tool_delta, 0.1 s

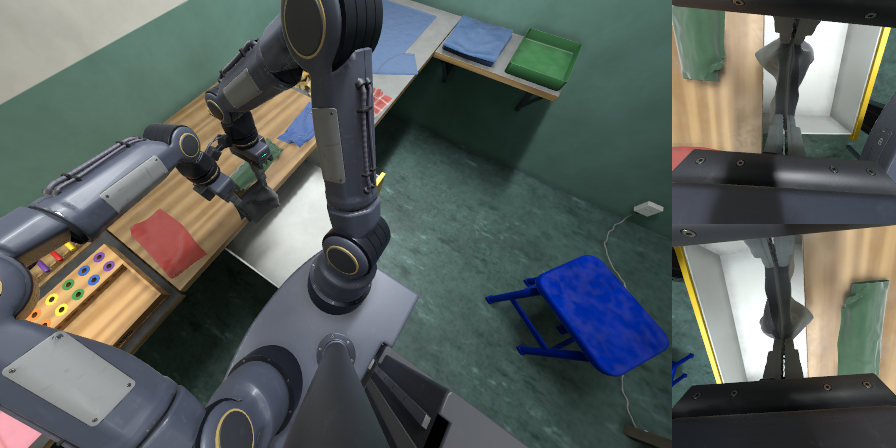R -221 558 402, 2 99 -13, -82 9 56, 2. L -279 555 318, 12 99 2, 82 -9 -57, 3. Base. Head -55 66. Camera 1533, 0 91 41, 100 0 0

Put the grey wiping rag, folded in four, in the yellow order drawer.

R483469520509499501498 L513532523491500498497 B500500500 E501500
